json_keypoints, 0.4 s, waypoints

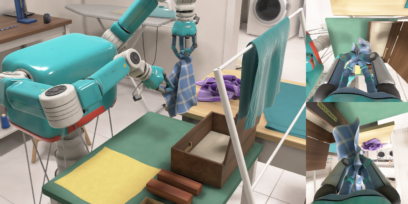R 441 95 219, 33 71 -62, -46 69 55, 0, tips 0 -5 125, 7 0 126, 0 9 127, -5 0 128. L 463 151 326, 1 1 -100, 72 70 1, 8, tips 0 10 122, 7 0 122, 0 -11 122, -9 0 122. Base. Camera 1025 -934 737, -48 76 -44, 85 53 -1
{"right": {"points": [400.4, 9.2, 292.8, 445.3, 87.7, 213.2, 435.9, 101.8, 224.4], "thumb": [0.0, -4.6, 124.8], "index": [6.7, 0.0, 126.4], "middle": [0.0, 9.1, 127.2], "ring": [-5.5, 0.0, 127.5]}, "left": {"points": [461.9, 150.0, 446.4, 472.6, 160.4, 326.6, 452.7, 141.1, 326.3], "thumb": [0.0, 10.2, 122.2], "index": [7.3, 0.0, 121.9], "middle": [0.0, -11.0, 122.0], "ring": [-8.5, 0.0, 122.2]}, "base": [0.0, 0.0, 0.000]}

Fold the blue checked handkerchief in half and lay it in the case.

{"right": {"points": [430.1, 5.7, 310.3, 455.3, 67.9, 210.4, 444.7, 82.6, 218.8], "thumb": [0.0, 21.9, 105.4], "index": [-31.1, 0.0, 95.2], "middle": [0.0, -31.1, 95.3], "ring": [36.4, 0.0, 94.6]}, "left": {"points": [466.8, 160.1, 421.9, 473.7, 167.5, 301.9, 459.4, 153.6, 301.9], "thumb": [0.0, -9.9, 108.4], "index": [-20.0, 0.0, 100.2], "middle": [0.0, 16.5, 101.3], "ring": [19.8, 0.0, 99.4]}}
